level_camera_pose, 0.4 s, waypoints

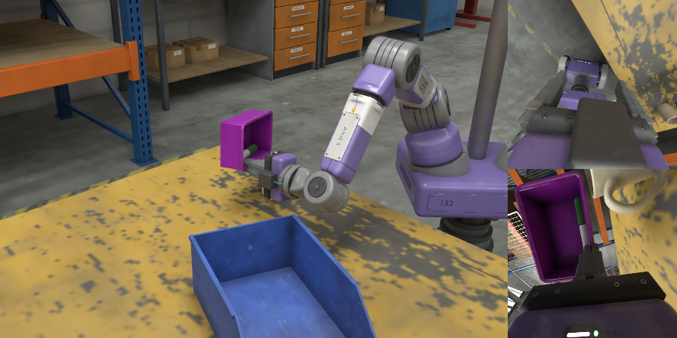R -10 527 1113, -69 8 72, -2 99 -13, 2. L 550 407 933, 0 100 0, -100 0 4, 94. Camera 648, 0 43 90, 100 0 0
R498632528431508572498599487002 L638602483500600500400500504094

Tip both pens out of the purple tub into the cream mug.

R500631528432486571469594489000
